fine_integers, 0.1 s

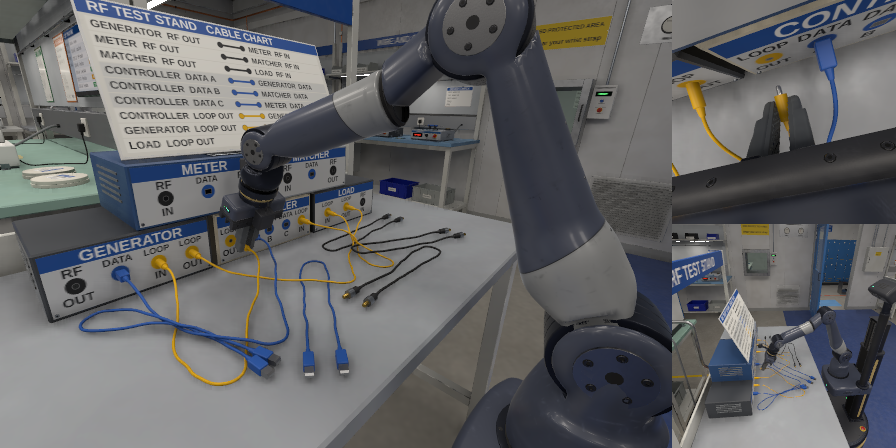R 634 88 59, 43 -1 -90, -1 -100 0, 12. Base. Camera 87 426 319, 63 -71 -33, -74 -67 2
63426,8824,5892,30553,-208,6968,1170,0,0,0

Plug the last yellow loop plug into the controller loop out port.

63929,8831,5929,30568,-72,6961,24,1,0,0
